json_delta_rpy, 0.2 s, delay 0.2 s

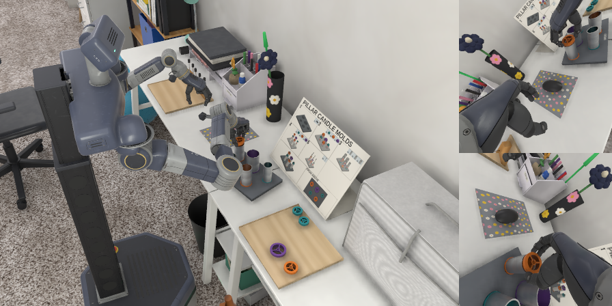R 532 64 119, 15 -14 -98, 67 74 0, 40, tips 15 18 124, 24 74 125, 6 73 125, -10 43 55, -22 42 51. L 441 330 162, 0 -1 -100, -91 42 0, 55, tips 15 -12 125, 24 -82 125, 6 -81 125, -10 -40 66, -22 -39 59. Base. Camera -19 -1336 1323, 26 72 -65, 94 -35 -1

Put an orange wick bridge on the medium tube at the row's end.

{"right": {"position": {"x": 1.2, "y": -0.8, "z": -2.0}, "rotation": {"roll": 3.4, "pitch": 3.9, "yaw": 0.1}, "grip": 0.27}}
